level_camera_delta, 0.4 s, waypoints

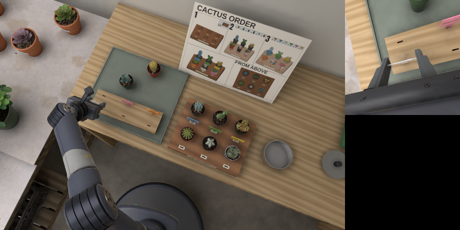R -298 969 317, 18 85 49, 93 1 -36, 49. Base. Camera 1048, 0 96 27, 100 0 0

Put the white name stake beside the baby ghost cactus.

R540449480501500500494 B500500500
